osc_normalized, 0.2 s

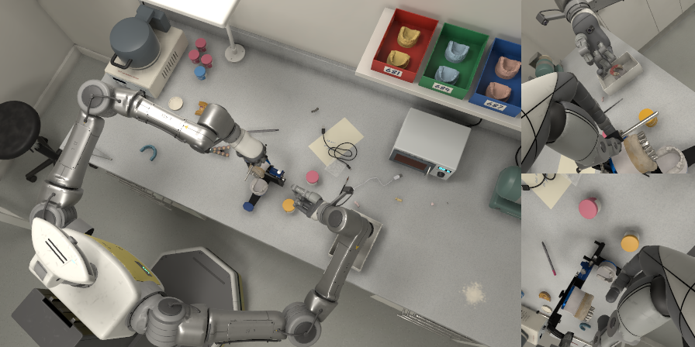R 622 -266 270, 0 100 -5, 0 -5 -100, 9, tips 17 33 122, 18 69 124, 7 47 80, -11 44 72. L 618 -108 272, 2 0 -100, -15 99 0, 0, tips 17 -40 134, 17 -60 135, 7 -47 76, -11 -44 67. Base. Camera 359 -541 1599, 17 28 -95, 61 -78 -12

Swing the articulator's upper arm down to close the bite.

[0.000, 0.000, 0.000, 0.000, 0.000, 0.000, 0.81, 0.000, 0.000, 0.000, 0.000, 0.000, 0.000, 0.000, 0.000, 0.000, 0.000, 0.000, 0.000, 0.000, 0.000, 0.000, 0.000, 0.000, 0.000, 1.00, 0.000, 0.000, 0.000, 0.000, 0.000, 0.000, 0.000, 0.000, -0.008, 0.000, 0.000, -0.010, 0.000, 0.000, 0.000]
